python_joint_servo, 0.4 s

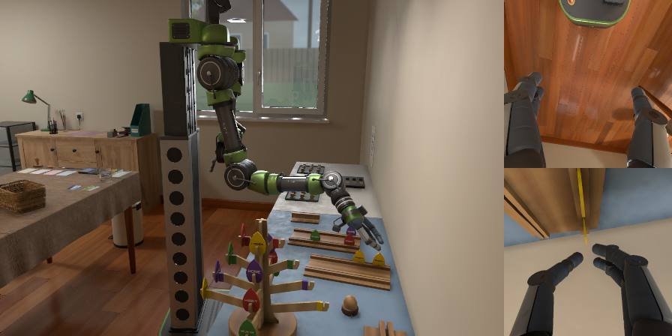R joints 20 8 89 -41 -60 -69, 617 -469 872, 66 -14 -74, 25 97 4, 14, tips 0 -16 146, 12 15 147, -12 15 147. L joints 88 -27 133 -41 -103 -99, 17 422 887, 0 0 -100, -100 0 0, 126, tips 0 75 145, 12 -74 147, -12 -74 147. Torso joints 665. Base. Camera 273 -1616 1404, -5 97 -24, 100 5 0
right.servo_j([0.350, 0.134, 1.546, -0.714, -1.038, -1.209])
right.gripper.move(0.014)
right.move_thumb(0.000, -0.016, 0.146)
right.move_index(0.012, 0.015, 0.147)
right.move_middle(-0.012, 0.015, 0.147)
left.servo_j([1.538, -0.476, 2.314, -0.720, -1.795, -1.721])
left.gripper.move(0.126)
left.move_thumb(0.000, 0.075, 0.145)
left.move_index(0.012, -0.074, 0.147)
left.move_middle(-0.012, -0.074, 0.147)
torso.move(0.665)
base.move(0.000, 0.000, 0.000)

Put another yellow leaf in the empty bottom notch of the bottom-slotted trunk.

right.servo_j([0.351, 0.145, 1.447, -0.747, -0.989, -1.143])
right.gripper.move(0.009)
right.move_thumb(0.000, -0.012, 0.146)
right.move_index(0.012, 0.011, 0.147)
right.move_middle(-0.012, 0.010, 0.147)
